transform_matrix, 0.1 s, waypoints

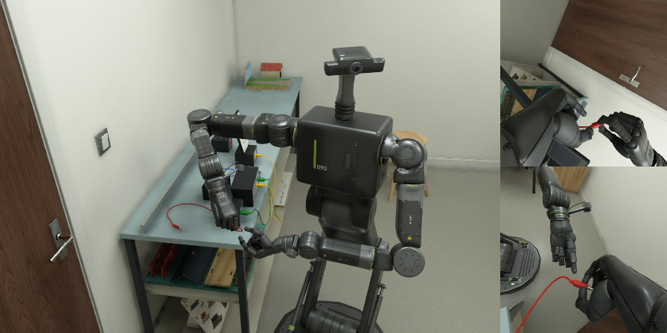R 312 -277 195, -10 -12 -99, 52 84 -16, 1, tips 18 35 105, 18 57 108, 6 45 63, -10 43 56, -22 42 51. L 303 -222 176, -2 -90 43, -39 40 83, 13, tips 15 -27 124, 15 -66 126, 7 -44 74, -10 -40 66, -21 -39 59. Base. Camera 1290 435 1078, -75 -47 -47, -51 86 -5
right matrix: -0.850 0.516 -0.104 0.312 0.526 0.841 -0.124 -0.277 0.024 -0.160 -0.987 0.195; gripper: 0.001; thumb: 0.018 0.035 0.105; index: 0.018 0.057 0.108; middle: 0.006 0.045 0.063; ring: -0.010 0.043 0.056; little: -0.022 0.042 0.051
left matrix: 0.920 -0.393 -0.016 0.303 0.154 0.398 -0.904 -0.222 0.362 0.829 0.427 0.176; gripper: 0.013; thumb: 0.015 -0.027 0.124; index: 0.015 -0.066 0.126; middle: 0.007 -0.044 0.074; ring: -0.010 -0.040 0.066; little: -0.021 -0.039 0.059
base: 0.000 0.000 0.000

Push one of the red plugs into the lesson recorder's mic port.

right matrix: -0.853 0.513 -0.099 0.312 0.522 0.844 -0.123 -0.277 0.021 -0.157 -0.987 0.195; gripper: 0.000; thumb: 0.020 0.046 0.100; index: 0.020 0.045 0.101; middle: 0.006 0.044 0.063; ring: -0.010 0.042 0.057
left matrix: 0.920 -0.392 -0.020 0.303 0.148 0.394 -0.907 -0.221 0.364 0.831 0.420 0.176; thumb: 0.014 -0.027 0.125; index: 0.015 -0.067 0.126; middle: 0.006 -0.044 0.074; little: -0.021 -0.039 0.060
